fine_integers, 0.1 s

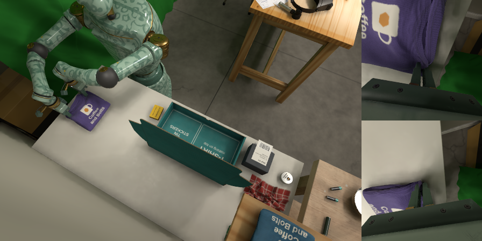R 610 -86 798, 0 11 -99, 0 -99 -11, 7. L 460 -90 798, 0 12 -99, 0 -99 -12, 7. Base. Camera 752 682 1864, -36 -17 -92, -47 88 2
60951,-8568,79819,-30265,38,31,665,45972,-9036,79760,-30182,77,-32,660,0,0,0

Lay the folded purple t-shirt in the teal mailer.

60980,-8404,79347,-30284,44,76,634,46034,-8890,79416,-30189,47,28,680,-6,16,7
